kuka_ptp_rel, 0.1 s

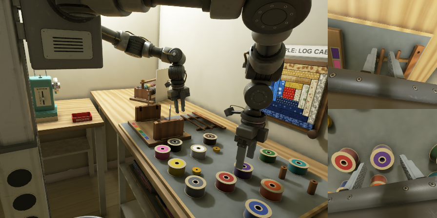R joints 90 51 -125 92 -55 -1 -156, 487 -438 872, 0 0 -100, 96 27 0, 76. L joints 70 6 -85 61 -75 -26 44, 604 69 865, 17 -2 -98, 98 -10 17, 26. Torso joints 827. Base. Camera -32 -771 1206, 51 80 -31, 85 -52 4

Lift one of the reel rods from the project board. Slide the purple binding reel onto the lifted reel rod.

R: PTP_REL {A1 -0.02, A2 -0.02, A3 0.00, A4 -0.06, A5 0.01, A6 0.03, A7 -0.03}
L: PTP_REL {A1 0.02, A2 -0.03, A3 -0.04, A4 -0.08, A5 0.03, A6 0.05, A7 -0.03}
